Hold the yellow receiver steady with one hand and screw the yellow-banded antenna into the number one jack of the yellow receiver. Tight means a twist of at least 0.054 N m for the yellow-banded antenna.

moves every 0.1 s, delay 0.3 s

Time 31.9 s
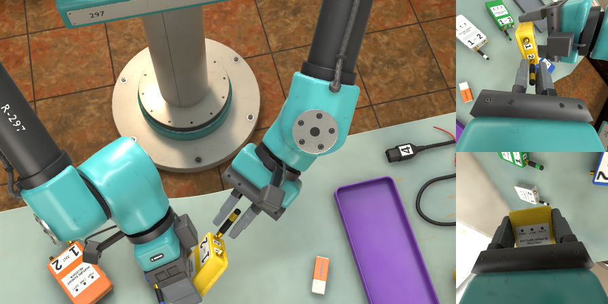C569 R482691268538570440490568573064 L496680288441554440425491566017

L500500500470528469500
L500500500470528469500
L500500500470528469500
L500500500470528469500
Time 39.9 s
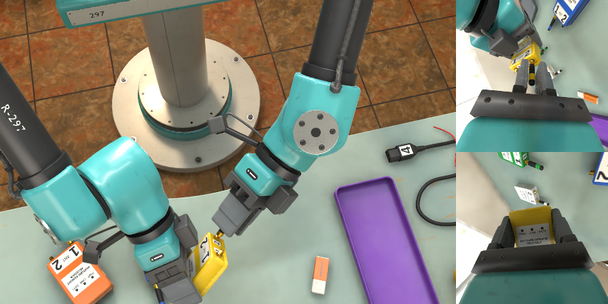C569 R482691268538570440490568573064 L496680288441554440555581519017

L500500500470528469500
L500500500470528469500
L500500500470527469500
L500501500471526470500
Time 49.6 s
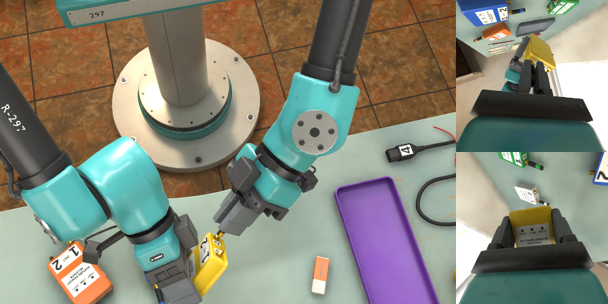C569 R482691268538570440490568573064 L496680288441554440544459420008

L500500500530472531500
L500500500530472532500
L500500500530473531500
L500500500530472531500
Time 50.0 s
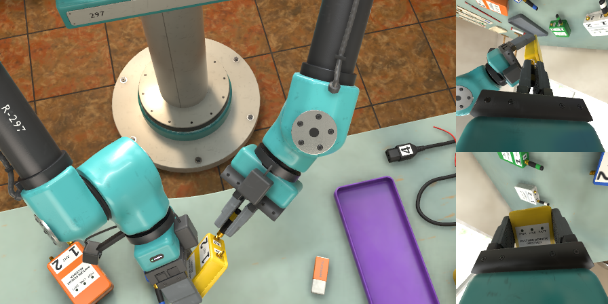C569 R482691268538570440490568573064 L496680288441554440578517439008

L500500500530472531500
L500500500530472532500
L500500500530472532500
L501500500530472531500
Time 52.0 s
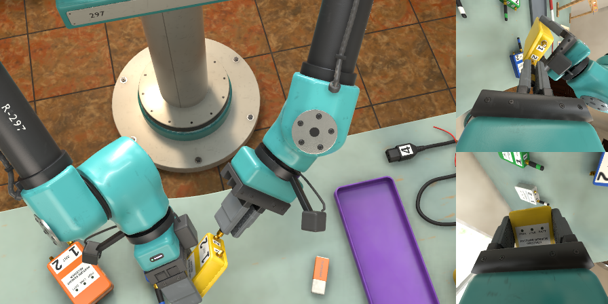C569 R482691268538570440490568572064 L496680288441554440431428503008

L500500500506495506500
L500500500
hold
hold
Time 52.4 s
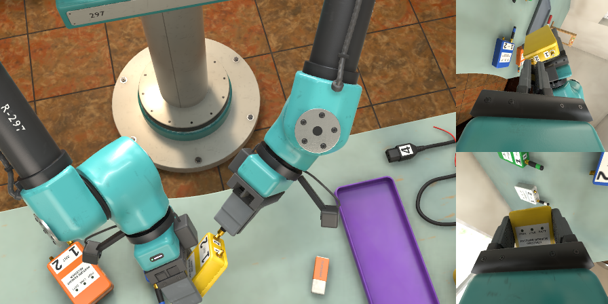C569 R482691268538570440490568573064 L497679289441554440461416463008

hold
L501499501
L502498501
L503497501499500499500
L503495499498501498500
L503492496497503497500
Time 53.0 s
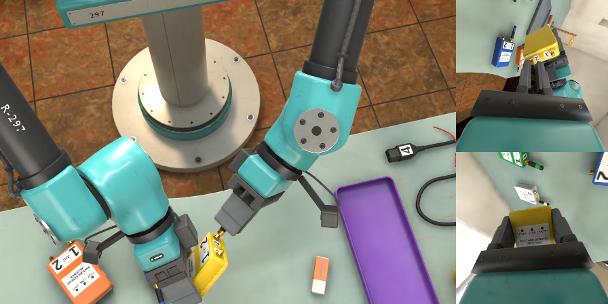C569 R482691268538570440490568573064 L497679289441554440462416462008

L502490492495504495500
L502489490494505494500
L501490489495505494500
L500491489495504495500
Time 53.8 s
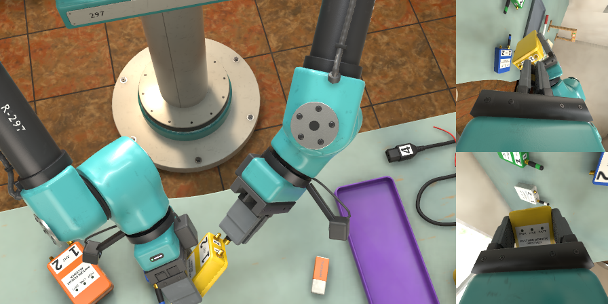C569 R482691268538570440490568573064 L498673284441554440450417474008

L498502499
L499502499
L499502498
hold
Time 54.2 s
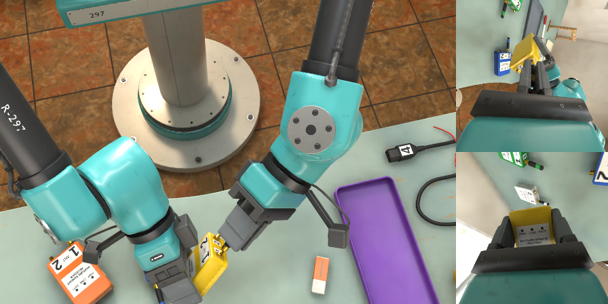C569 R482691268538570440490568573064 L498672281441554440447418478008

L499501499
hold
hold
L499500499489510488500
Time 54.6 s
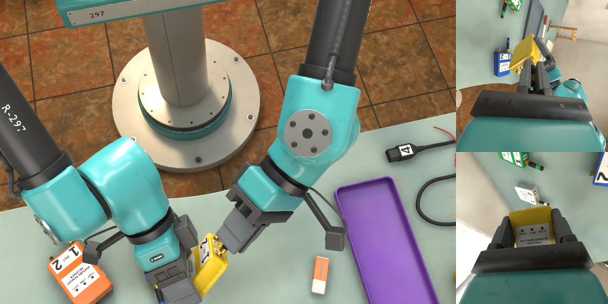C569 R482691268538570440490568572064 L497673281441554440447418478008

L499500499477521476500
L499501500472526471500
L500501499470528470500
L500501499470528469500
L500501500469528468500
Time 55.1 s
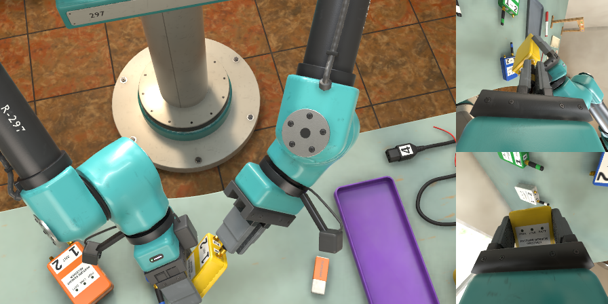C569 R482691268538570440490568573064 L497673281441554440432427500008

L499501500469528468500
L499501500469528468500
L500501500470528469500
L500501500470529468500
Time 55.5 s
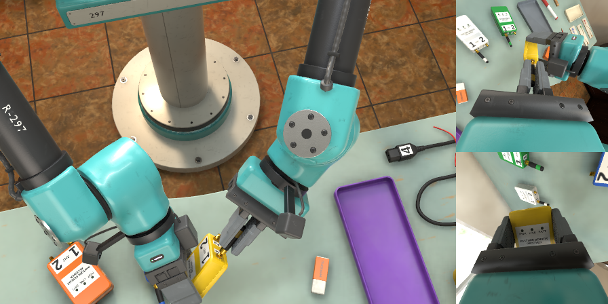C569 R482691268538570440490568573064 L497673281441554440420469551008

L500501499470528468500
L500501500470528468500
L500501500470528468500
L500501500469528468500
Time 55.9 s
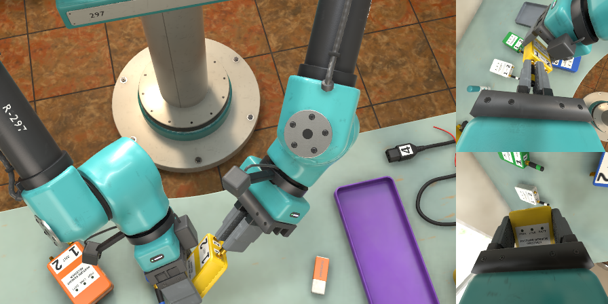C569 R482691268538570440489568572064 L497673281441554440456541580008

L500501499470528468500
L500501499470528468500
L500501500470528468500
L500501500470528468500
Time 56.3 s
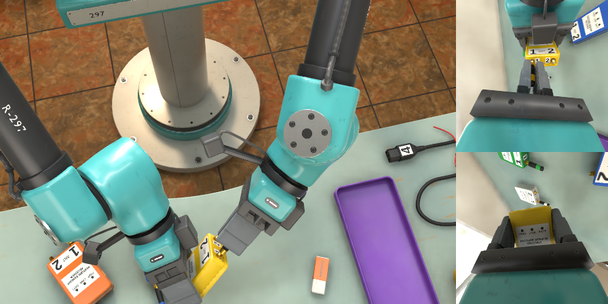C569 R482691268538570440490568573064 L497673281441554440518582555008

L500501499470528469500
L500501499470527469500
L500500499470527468500
L500500500470528468500
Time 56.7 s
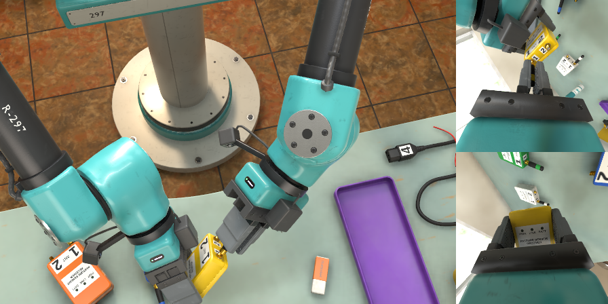C569 R482691268538570440490568573064 L497673281441554440569572497008

R500499501500500500500 L500500500469528468500
L500500500470527469500
L500500500470527469500
R500500501 L500500500470527469500
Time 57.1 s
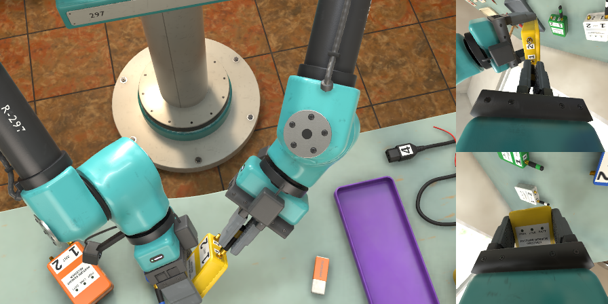C569 R482691268538570440490568573064 L497673281441554440578520441008

L501500500470527469500
L501499500471526470500
L501499500473524472500
L501499501482516482500
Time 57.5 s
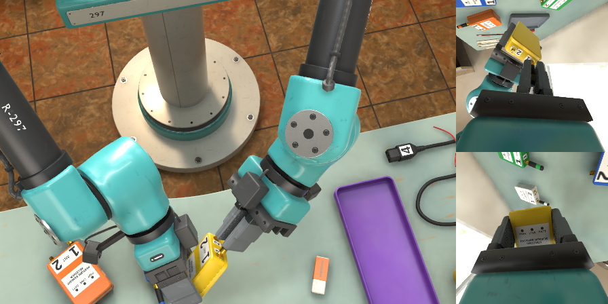C569 R482691268538570440490568573064 L497673281441554440548463420008

L500499500493506493500
hold
hold
L501500500500500500510
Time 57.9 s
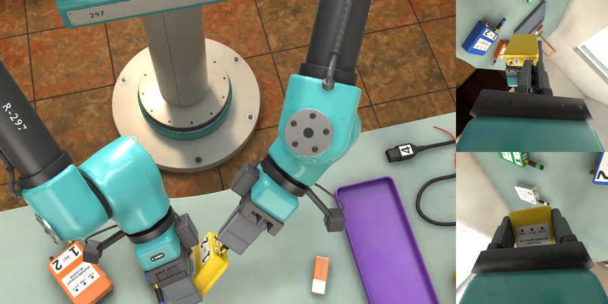C569 R482691269538570440490568572064 L497673281441554440492422438008

L501500500500500500509
hold
hold
L500500500500499501500
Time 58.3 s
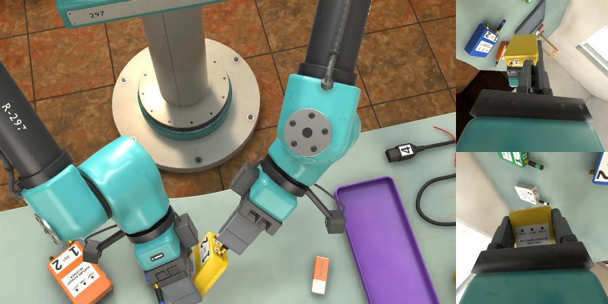C569 R482691269538570440490568573064 L497673281441554441490422438010

L500500500510490511500
L500500500523479524500
L499500500529473530500
L500500500530472531500
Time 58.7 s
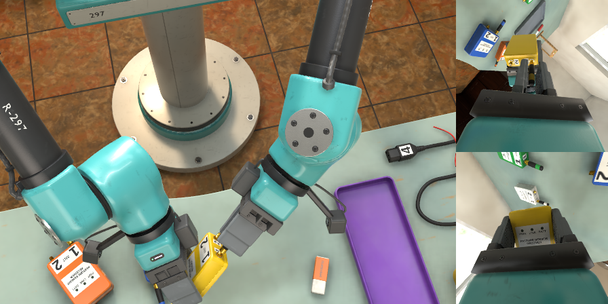C569 R482691269538570440490568573064 L498673281441554440491422438017

L500500500530473531500
L500500500531472532500
L499500500531472532500
L500500500530472532500
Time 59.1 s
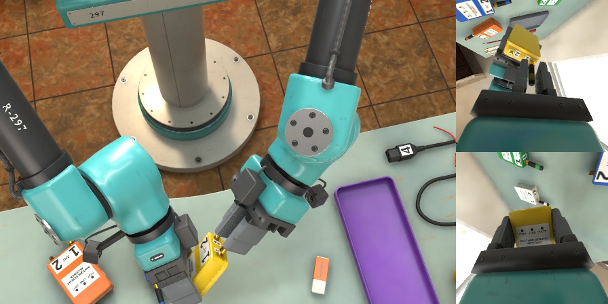C569 R482691269538570440490568573064 L497673281441554440544459420017

L500500500530472531500
L500500500531472531500
L500500500530472532500
L500501500530472531500
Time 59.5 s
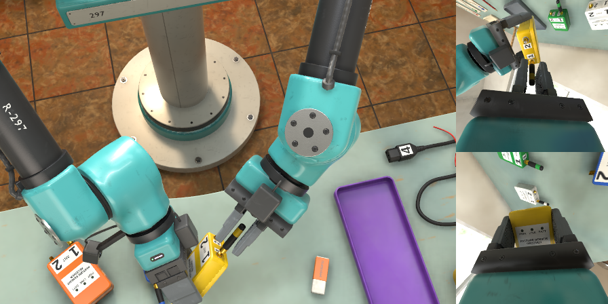C569 R482691269538570440490568573064 L497673281441554440579524444017

L500501500530473531500
L499500500530473531500
L500500500531472532500
L500499500530472531500
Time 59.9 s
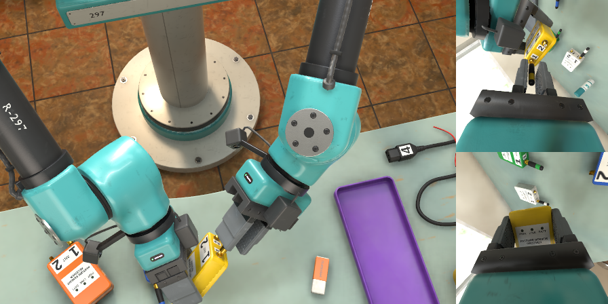C569 R482691269538570440490568573064 L498673281441554440567574502017

L501500499530472531500
L500500500530472531500
L500501500530471532500
L499500500530472532500
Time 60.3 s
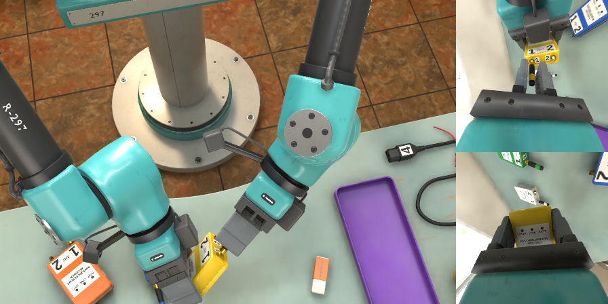C569 R482691268538570440490568573064 L497673281441554440522582553017

L500500500530473531500
L500499500531472532500
L500500500530472531500
L500500500530472531500
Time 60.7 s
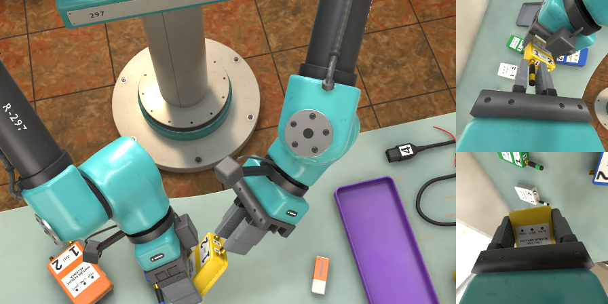C569 R482691269538570440490568573064 L497673281441554440454539580017

L500500500530472531500
L500500500521481521500
L500500500508493508500
hold
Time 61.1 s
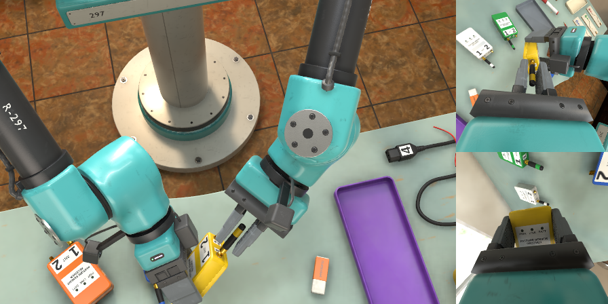C569 R482691269538570440490568573064 L497673281441554440420474555017

L500500500500500500483
hold
hold
hold
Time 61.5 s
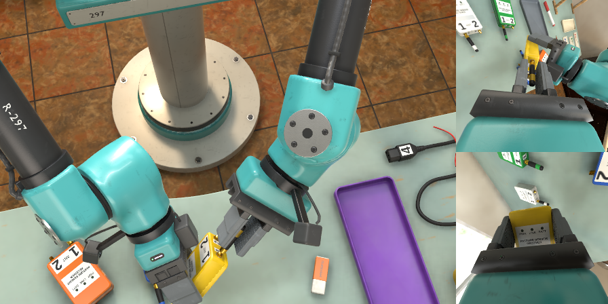C569 R482691269538570440490568573064 L497673281441554440420450533017

L500500499499501499500
L500500499489510489500
L500500500477521476500
L500500500470527470500
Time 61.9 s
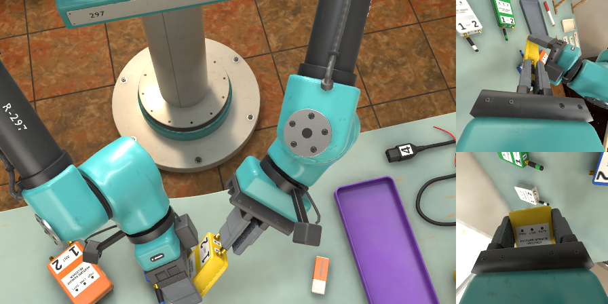C569 R482691268538570440490568573064 L497673281441554440420450533008

L500500500469528469500
L500500500469528468500
L500500500470528468500
L500500500470528468500
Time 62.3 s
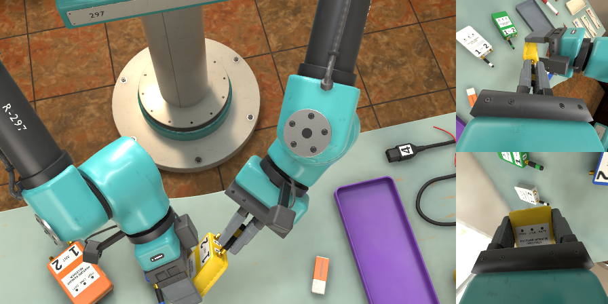C569 R482691268538570440490568573064 L497673281441554440424488564008

L500500499470527469500
L500500500469528469500
L500501500469528468500
L500500500470528468500
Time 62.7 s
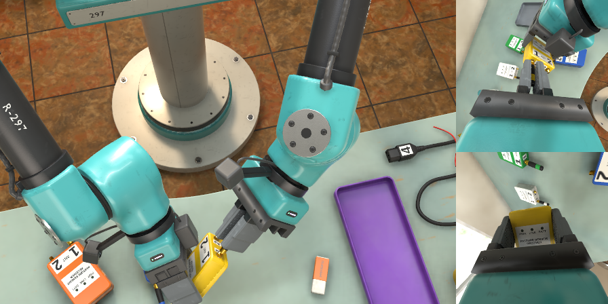C569 R482691268538570440490568573064 L497673281441554440460544580008

L500500499470528468500
L500500499470527469500
L500500500469528469500
L500500500469528469500
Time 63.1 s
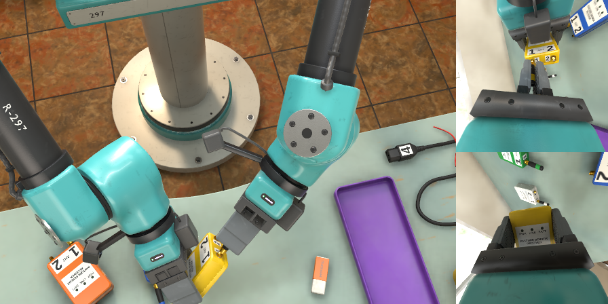C569 R482691268538570440490568573064 L497673281441554440529583547008

L500500499469528468500
L500500499470527468500
L500500500469528468500
L500500500469528468500
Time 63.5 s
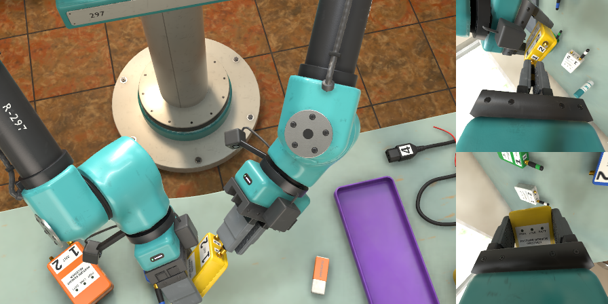C569 R482691268538570440490568573064 L497673281441554440574566486008

L500500500469528469500
L500500500470528469500
L500500499470528468500
L500500500470527469500
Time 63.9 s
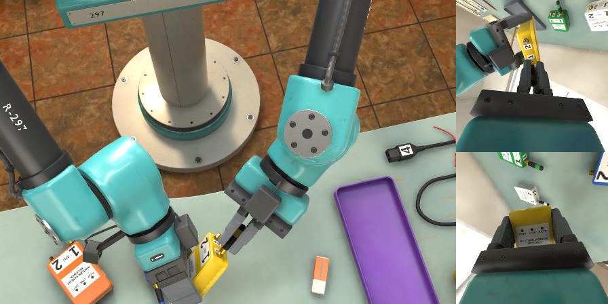C569 R482691268538570440490568573064 L497673281441554440577517439008

L500500500469528469500
L500500500469528469500
L500500500479519478500
hold
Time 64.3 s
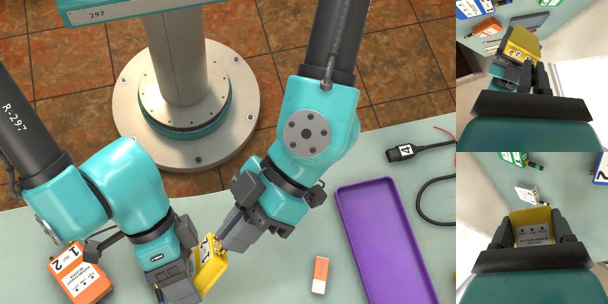C569 R482691268538570440490568573064 L497673281441554440531447421008

hold
L500500500500500500500
L500500500500500500510
L500500500500500500509
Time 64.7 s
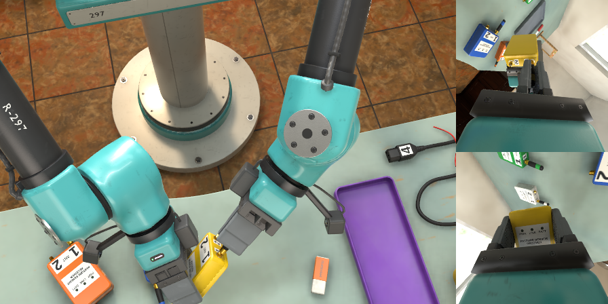C569 R482691268538570440490568573064 L497673281441554440491422438008

hold
hold
L500500500501499501500
L500500500510490511500
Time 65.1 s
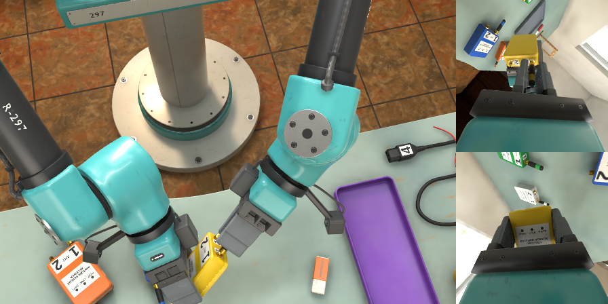C569 R482691269538570440490568573064 L497673281441554440491422439017

L500500500523479524500
L500500500529473530500
L500500500530472531500
L500500500530472532500
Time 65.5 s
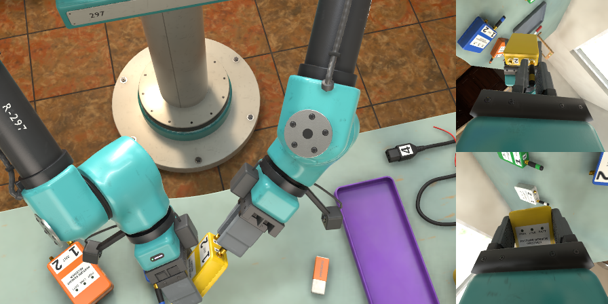C569 R482691269538570440490568573064 L497673281441554440507429430017

L500500500531472532500
L500500500530473531500
L500500500530472531500
L500500500530472531500
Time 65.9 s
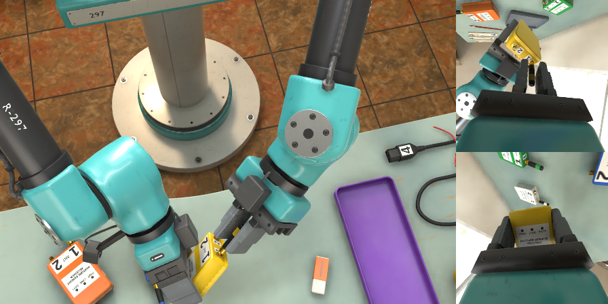C569 R482691269538570440490568573064 L497673281441554440562482424017

L499500500530473532500
L500500500530472532500
L500500500530472531500
L500500500530472531500
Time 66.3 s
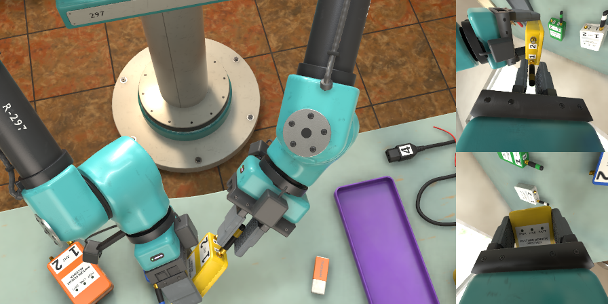C569 R482691269538570440490568573064 L497673281441554440581539456017

L500500500531472532500
L500500500530473532500
L500500500530472532500
L500500500531472531500
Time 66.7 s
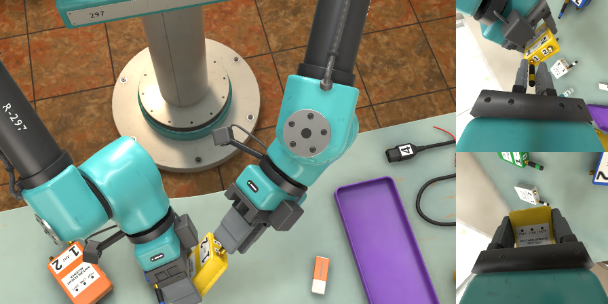C569 R482691269538570440490568573064 L497673281441554440557580517017

L500500500531472531500
L500500499530472532500
L500500500530471532500
L500500500530472531500
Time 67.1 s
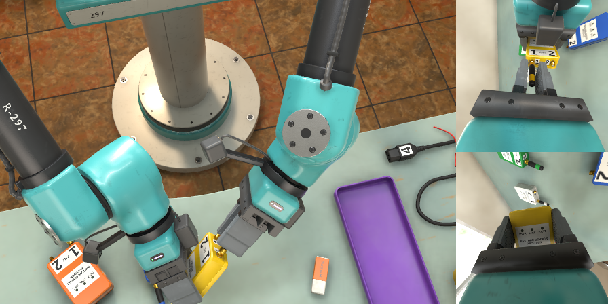C569 R482691269538570440490568573064 L497673281441554440499574568017

L500500500530472532500
L500500500530472532500
L500500500531472531500
L500500500530473531500
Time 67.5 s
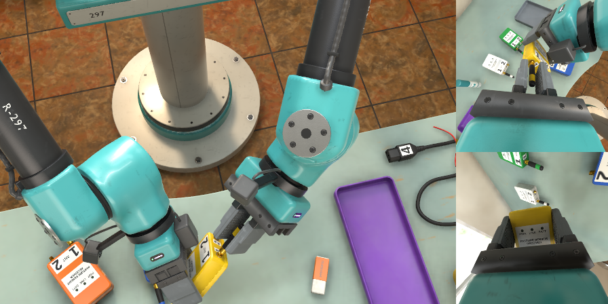C569 R482691268538570440490568573064 L497673281441554440436515576017

L500500500520481521500
L501500500508493508500
hold
L500500500500500500483
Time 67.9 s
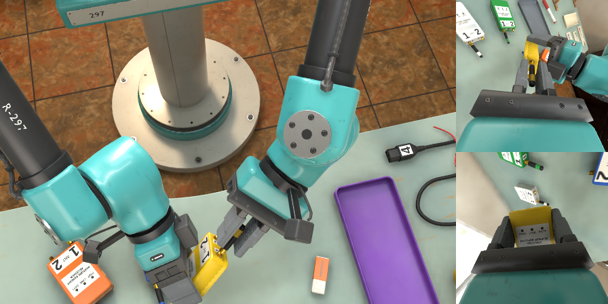C569 R482691269538570440490568573064 L497673281441554440420454537017

hold
hold
hold
L500500500499501499500
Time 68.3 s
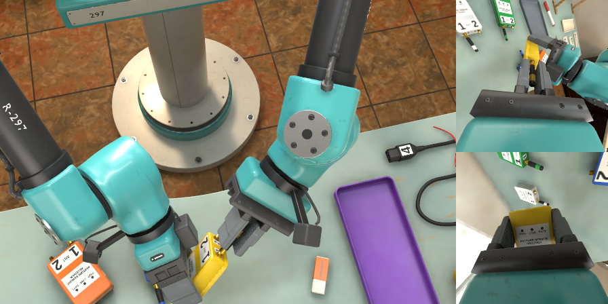C569 R482691269538570440490568573064 L497673281441554440420450533009

L500500500489510489500
L500500500477521476500
L500500500471526470500
L500500500470528469500
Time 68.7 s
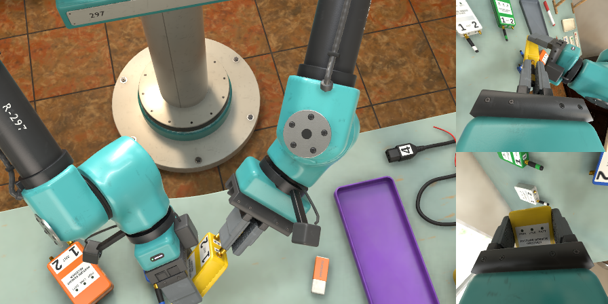C569 R482691269538570440490568573064 L497673281441554440420450534008

L500500500470528468500
L500500500469528468500
L500500500470528469500
L500500500470528469500
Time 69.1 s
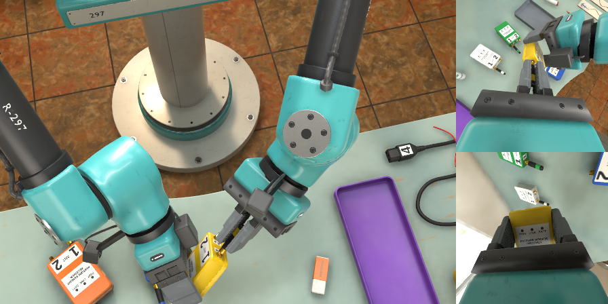C569 R482691268538570440490568573064 L497673281441554440436513575008

L500500500470528469500
L500500500469528468500
L500500500470528469500
L500500500470528469500
